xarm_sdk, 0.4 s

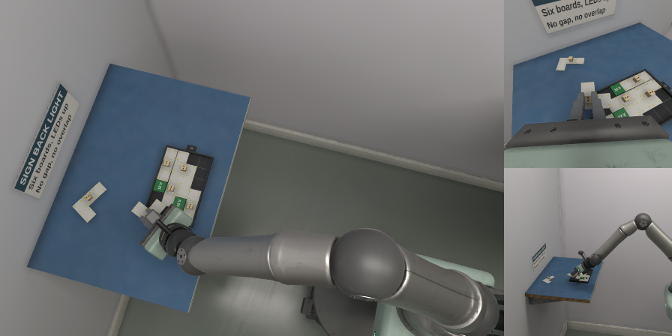R 739 -22 1023, 72 -28 -64, -37 -93 0, 12. Base. Camera 457 66 1983, 7 -27 -96, -97 -26 0
arm.set_servo_cartesian([738.7, -21.8, 1023.2, -180.0, -50.5, -21.5])
arm.set_gripper_position(92)
base.move(0.0, 0.0, 0.0)

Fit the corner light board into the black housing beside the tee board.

arm.set_servo_cartesian([741.8, -27.9, 1023.4, -180.4, -50.1, -38.6])
arm.set_gripper_position(0)
base.move(-0.1, 0.0, 0.0)
